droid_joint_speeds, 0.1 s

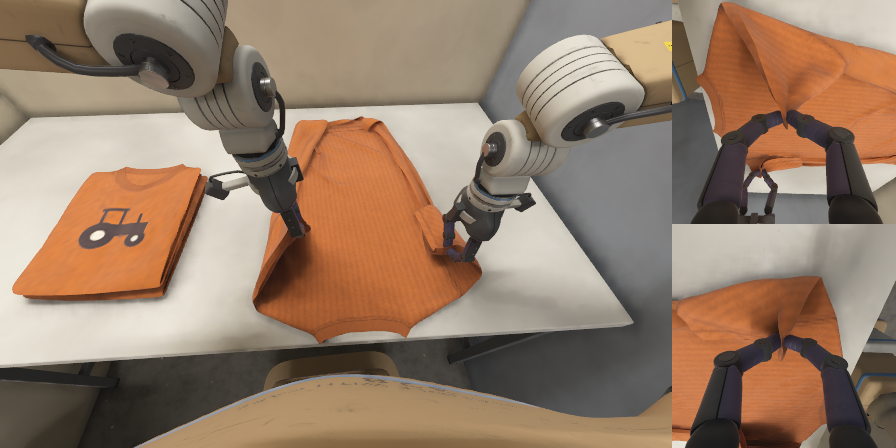R joints 117 36 -118 126 -68 9 -3, 322 -254 858, -1 0 -100, -100 0 1, 0, tips 0 -9 144, 0 7 143. L joints 119 5 -102 102 -66 20 20, 357 30 935, 5 -15 -99, 99 16 2, 0, tips 0 9 144, 0 -7 144. Torso joints 429. Base. Head -6 54. Camera 101 -8 1287, 57 -6 -82, -10 -99 0

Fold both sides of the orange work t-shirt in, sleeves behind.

[0.00, 0.00, 0.00, 0.00, 0.00, 0.00, 0.00, 1.00, 0.000, 0.000, 0.000, 0.000, 0.000, 0.000, -0.10, -0.15, 0.05, -0.12, 0.07, -0.17, 0.19, 1.00, 0.000, 0.000, 0.000, 0.000, 0.000, 0.000, 0.000, 0.000, 0.000, 0.00, 0.00, 0.00]
